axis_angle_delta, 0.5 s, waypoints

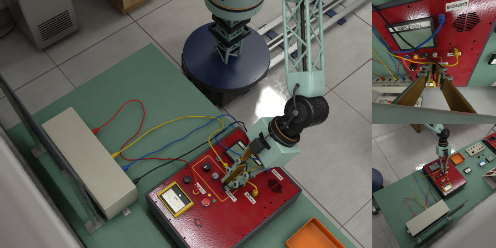R 748 766 141, 51 -15 -84, 28 96 0, 12. Base. Camera 1179 1069 1356, -32 -39 -87, -78 63 1

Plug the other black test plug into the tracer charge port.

position: 0.0 0.0 -1.4; rotation: 0.17 0.98 -0.12 0.4; gripper: 0.0
base: -0.1 0.0 0.0
